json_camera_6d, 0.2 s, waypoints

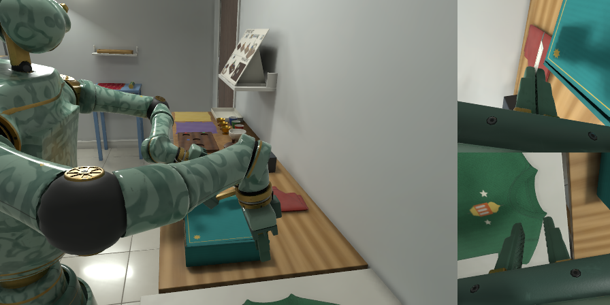R 70 200 622, 16 91 39, -17 -37 92, 26. L -30 73 947, 85 39 35, -48 84 25, 0. Base. Camera 572, 4 -93 -37
{"right": {"position": [0.070, 0.200, 0.622], "rotation": [-0.972, 0.214, -0.095, -0.169, -0.365, 0.915], "gripper": 0.026}, "left": {"position": [-0.030, 0.073, 0.947], "rotation": [0.195, 0.381, -0.904, -0.483, 0.839, 0.250], "gripper": 0.000}, "base": [0.000, 0.000, 0.000]}

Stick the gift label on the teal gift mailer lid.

{"right": {"position": [0.070, 0.200, 0.622], "rotation": [-0.972, 0.214, -0.095, -0.170, -0.366, 0.915], "gripper": 0.026}, "left": {"position": [-0.035, 0.085, 0.927], "rotation": [0.186, 0.382, -0.905, -0.479, 0.840, 0.256], "gripper": 0.000}, "base": [0.000, 0.000, 0.000]}
